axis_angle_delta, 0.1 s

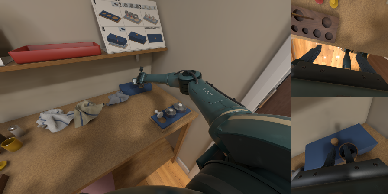R 763 -376 139, 79 -23 -57, -28 -96 -1, 26. L 388 319 258, 0 0 -100, 0 -100 0, 110. Base. Head -32 36. Camera 104 -46 519, 69 -43 -58, -52 -85 0

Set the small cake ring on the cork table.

right position: 0.0 0.0 0.0; rotation: 0.56 0.38 -0.74 0.1; gripper: 2.3
left position: 0.0 0.0 0.0
base: 0.0 0.0 0.0
head: 0.1 0.0
